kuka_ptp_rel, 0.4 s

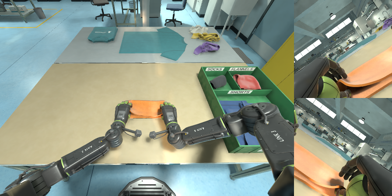R joints 65 29 -124 101 -29 -79 128, 507 -89 832, 63 10 -77, 77 4 64, 26, tips 15 26 125, 21 67 125, 4 68 125, -13 68 122, -28 70 109. L joints 15 31 -55 100 -47 -45 88, 514 102 834, 63 -11 -77, -77 5 -64, 26, tips 15 -26 124, 21 -67 126, 4 -68 125, -13 -68 121, -28 -70 109. Torso joints 474. Base. Head 0 50. Camera 100 0 1438, 64 0 -77, 0 -100 0

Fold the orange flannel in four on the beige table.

R: PTP_REL {A1 -0.54, A2 1.83, A3 -0.47, A4 2.61, A5 -1.49, A6 -1.40, A7 -0.31}
R: GRIP(27.4)
R: SET_thumb({thumb_x -0.3, thumb_y -1.3, thumb_z -0.1})
R: SET_index({index_x 0.0, index_y 0.9, index_z 0.0})
R: SET_ring({ring_x 0.0, ring_y 0.9, ring_z 0.0})
L: PTP_REL {A1 -2.02, A2 1.82, A3 0.43, A4 2.58, A5 -0.79, A6 -0.46, A7 0.42}
L: GRIP(26.9)
L: SET_ring({ring_x 0.0, ring_y -0.9, ring_z 0.0})
